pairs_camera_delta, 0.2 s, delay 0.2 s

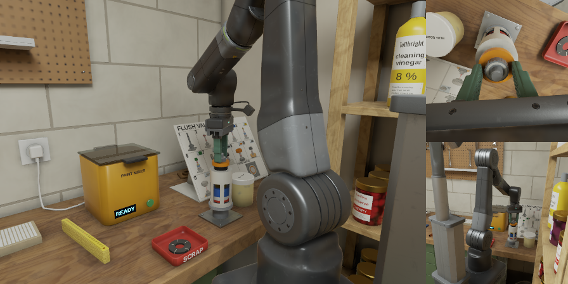R 24 43 804, 0 98 22, -36 20 -91, 41. Base. Camera 417, 0 -98 -21

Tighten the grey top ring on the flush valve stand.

position x=+0 y=+1 z=+0 rotation rx=+0.0 ry=-49.7 rz=-10.9 | base forward=+0 left=+0 turn_left=+0.0
